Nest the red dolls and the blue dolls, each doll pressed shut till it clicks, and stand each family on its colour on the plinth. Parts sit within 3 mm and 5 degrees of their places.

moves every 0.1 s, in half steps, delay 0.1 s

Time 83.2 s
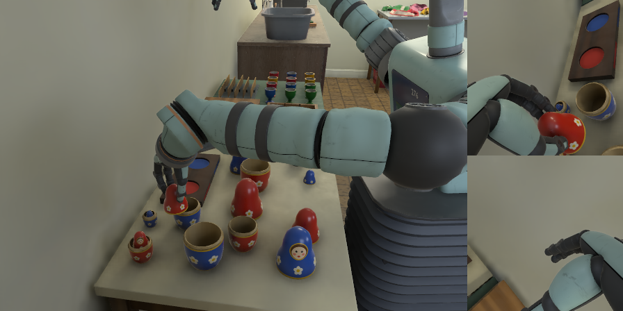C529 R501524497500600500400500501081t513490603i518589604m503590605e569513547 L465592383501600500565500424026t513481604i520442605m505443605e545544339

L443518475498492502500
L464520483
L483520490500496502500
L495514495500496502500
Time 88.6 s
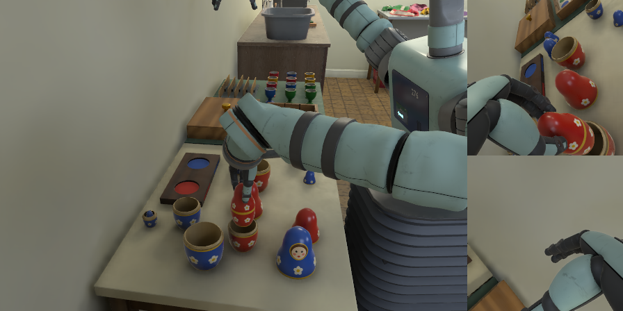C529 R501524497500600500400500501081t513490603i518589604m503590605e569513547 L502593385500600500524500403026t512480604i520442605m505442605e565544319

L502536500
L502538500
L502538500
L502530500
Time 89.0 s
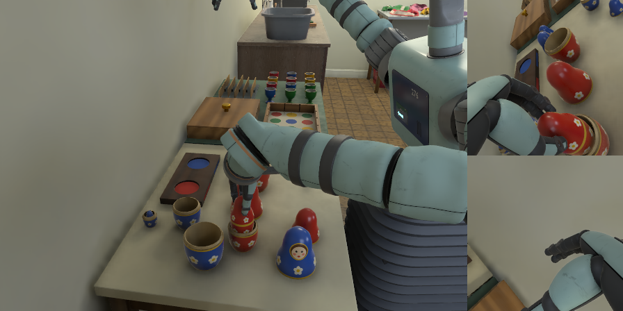C529 R501524497500600500400500501081t513490603i518589604m503590605e569513547 L502601385499600500525500403026t512480604i520442605m505442605e564548319

L504520502
L504510500
L502504500
hold
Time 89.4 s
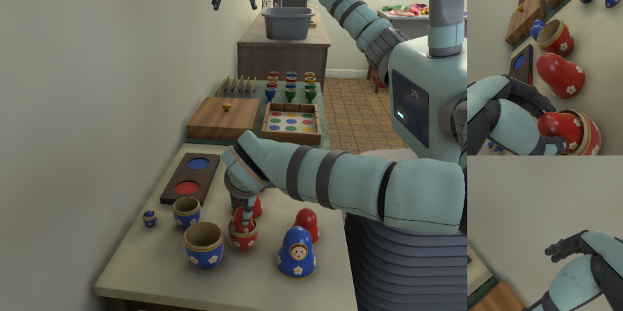C529 R501524497500600500400500501081t513490603i518589604m503590605e569513547 L502606385499600500524500403026t512480604i520442605m505442605e564550319

hold
Lt501489498i499506499m500505498
Lt500496500i500502500m500502500
L502498500t500501500i500499500m500499500
Lt500501500i500498500
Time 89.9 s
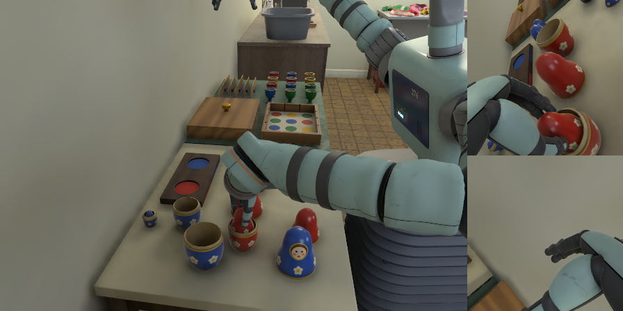C529 R501524497500600500400500501081t513490603i518589604m503590605e569513547 L502606385499600500525500403027t512482605i520442605m505442606e564550319

Lt500501500i500498500m500498500
Lt500502500i500497500m500497500
Lt500504500i500496500m500494500
Li500496500
Lt501502500m500497500
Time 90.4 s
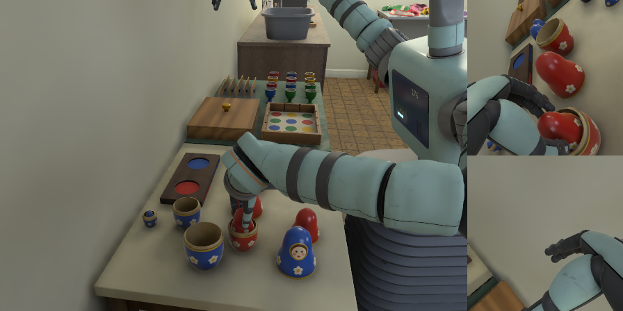C529 R501524497500600500400500501081t513490603i518589604m503590605e569513547 L502606385499600500525500403037t512486605i520437605m505436606e564550319

hold
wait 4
L500498502
hold
hold
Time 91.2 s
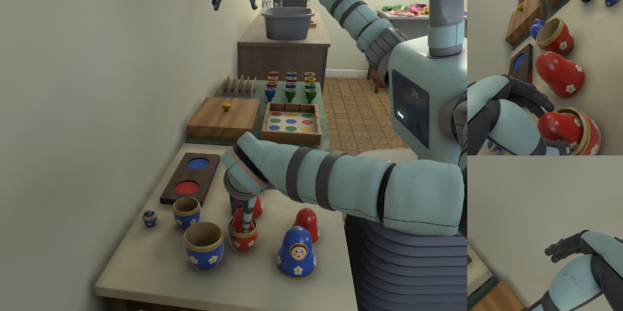C529 R501524497500600500400500501081t513490603i518589604m503590605e569513547 L502606385499600500525500403038t513486605i520436605m505435606e563550319

hold
L504478500t500505500i500495500m500495500
L508460499t500508500i500491500m500492500e506480499
L522452503e513476496
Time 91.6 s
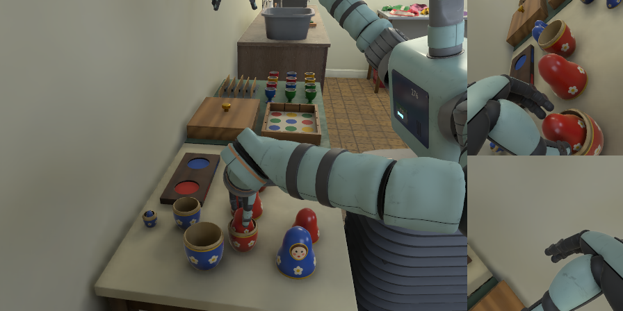C529 R501524497500600500400500501081t513490603i518589604m503590605e569513547 L502602385499600500525500403046t513490605i520432606m505431606e564548319

L537452507t500505500e521474491
L561468512
L583492516m500499500
L591506517
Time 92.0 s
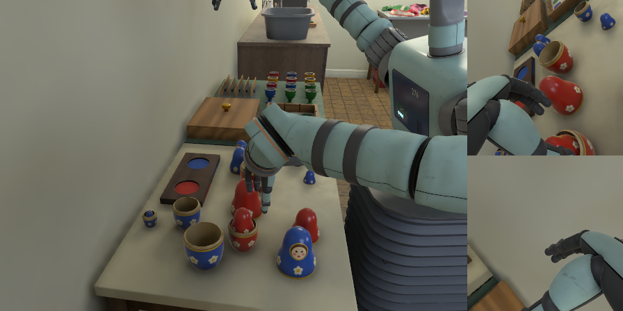C529 R501524497500600500400500501081t513490603i518589604m503590605e569513547 L512596387499600500525500403054t513494605i520427605m505427606e570543317

L591512517
L579516516
L561518512
L543516509
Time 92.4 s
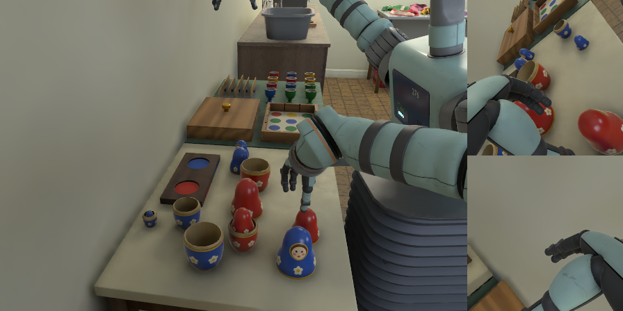C529 R501524497500600500400500501081t513490603i518589604m503590605e569513547 L530599390499600500525500403055t513495605i520427605m505427606e579541313

L528512505500500498500
L514508502
L506504501
L504502500
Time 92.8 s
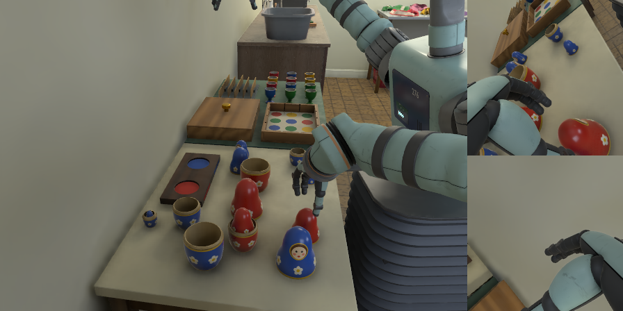C529 R501524497500600500400500501081t513490603i518589604m503590605e569513547 L535602391500600500525500403055t513495605i520427605m505427606e582541312

hold
hold
hold
L500516502
L500536502
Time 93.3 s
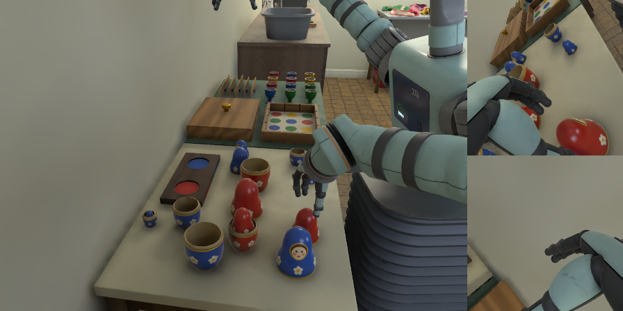C529 R501524497500600500400500501081t513490603i518589604m503590605e569513547 L535603391500600500525500403055t513495605i520427605m505427606e582541312

L500540500
L502536500
L504526500
L502514500
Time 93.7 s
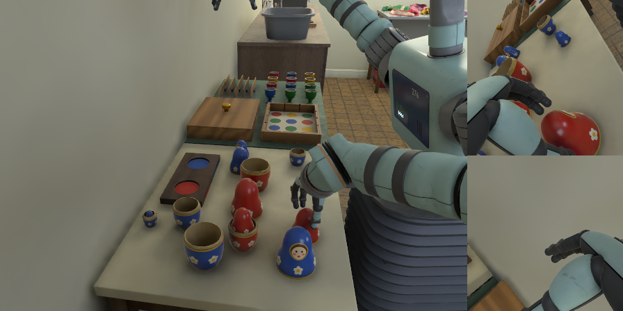C529 R501524497500600500400500501081t513490603i518589604m503590605e569513547 L535612391500600500525500403055t513495605i520427605m505427606e579545312

L502504500
hold
hold
Lt500495500i500504500m500505500
hold
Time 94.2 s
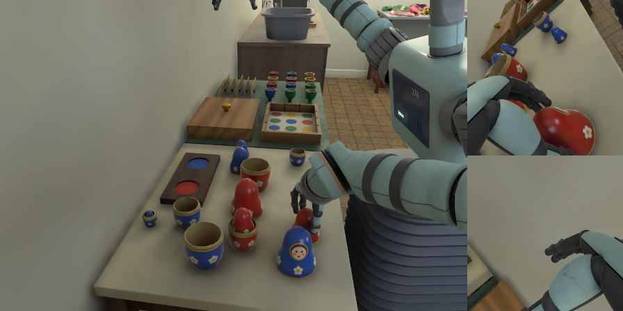C529 R501524497500600500400500501081t513490603i518589604m503590605e569513547 L535614391500600500525500403055t513495605i520427605m505427606e579546312

L502498500i500504500m500505500
Lt500496500i500505500m500505500
Lt500496500i500505500m500505500
Lt500496500i500505500m500506500
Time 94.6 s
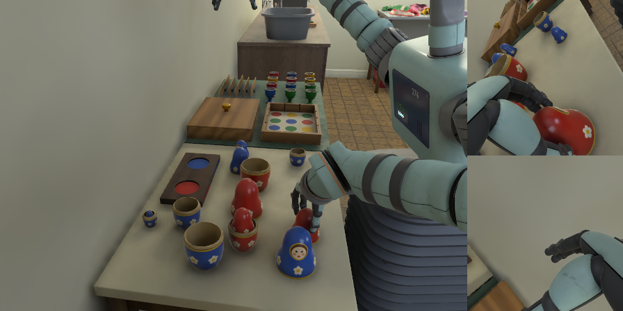C529 R501524497500600500400500501081t513490603i518589604m503590605e569513547 L535614391500600500525500403043t513489605i520433606m505434606e579546312

Lt500496500i500505500m500506500
Lt500501500i500506500m500501500
Lt500499500i500501500m500501500
Lt500491499i499503499m500504498
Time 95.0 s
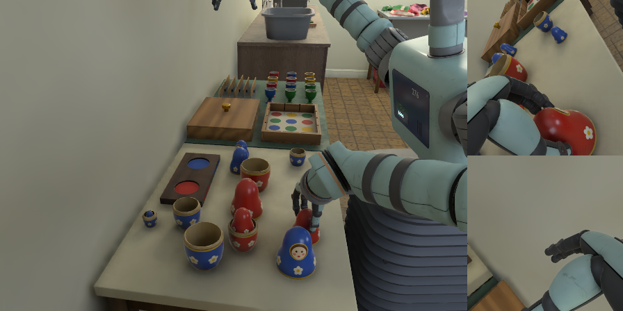C529 R501524497500600500400500501081t513490603i518589604m503590605e569513547 L535614391500600500525500403039t513488605i520437606m505437606e579546312

Lt501483497i499505498m500508497
Lt501485498i499505499m500507498
L502488500t501485497i499507499m500507498
L500470500
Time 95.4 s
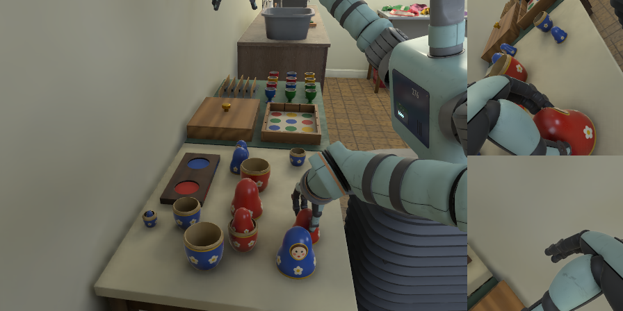C529 R501524497500600500400500501081t513490603i518589604m503590605e569513547 L535614391500600500525500403036t513487605i520437605m505438605e579545312

L494450499m500508498
L482432498t501485498
L461424493
L439426488t501483497i499508499m500509498e476486513
